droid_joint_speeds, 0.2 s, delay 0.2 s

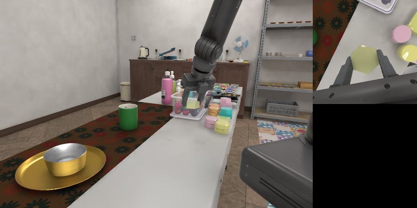R joints -32 19 -9 139 86 -10 121, 479 144 829, 44 -3 -90, -7 -100 1, 53. Camera -191 545 1025, 90 -34 -26, -35 -93 1

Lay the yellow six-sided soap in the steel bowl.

[-0.31, 0.07, 0.13, -0.14, 0.10, 0.06, -0.35, 0.58]
